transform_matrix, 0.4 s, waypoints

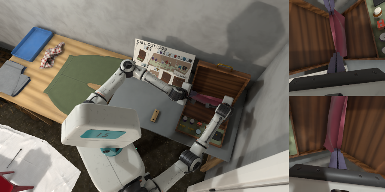R 768 -68 950, 59 20 -78, 65 45 61, 2. L 650 105 952, 67 4 -74, -65 -45 -61, 2. Base. Camera 139 -276 2114, 18 42 -89, 84 -53 -8
right matrix: -0.471 0.654 0.592 0.768 0.872 0.446 0.201 -0.068 -0.133 0.611 -0.780 0.950; gripper: 0.002
left matrix: 0.359 -0.652 0.668 0.650 -0.892 -0.450 0.040 0.105 0.275 -0.610 -0.743 0.952; gripper: 0.002
base: 0.000 0.000 0.000

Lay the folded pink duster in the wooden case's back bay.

right matrix: -0.482 0.722 0.496 0.735 0.862 0.491 0.123 -0.093 -0.154 0.487 -0.859 0.898; gripper: 0.000
left matrix: 0.396 -0.719 0.571 0.615 -0.868 -0.496 -0.023 0.083 0.300 -0.486 -0.821 0.900; gripper: 0.000
